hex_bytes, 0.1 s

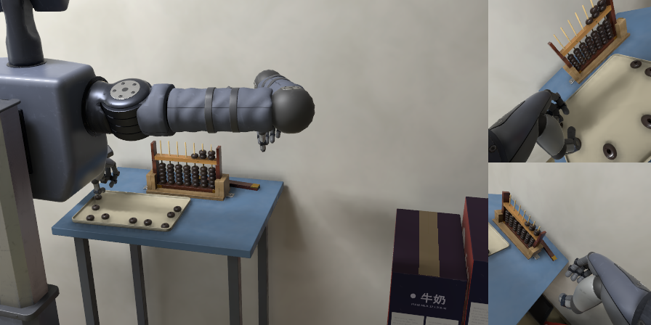R 37 630 1613, 0 100 0, 1 0 100, 33, tips 15 23 125, 21 71 125, 4 71 126, -12 72 122, -28 73 109. L -419 799 1684, 0 100 -1, -41 0 -91, 15, tips 17 -26 106, 18 -68 108, 7 -44 74, -10 -40 66, -21 -39 59. Camera 1707, -1 39 92, 100 2 0

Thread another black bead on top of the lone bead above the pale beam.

800800800800800800A77800800800800800800800800800800800800800800800798862852800800800D7F800800800800800800800800800800800800800800800
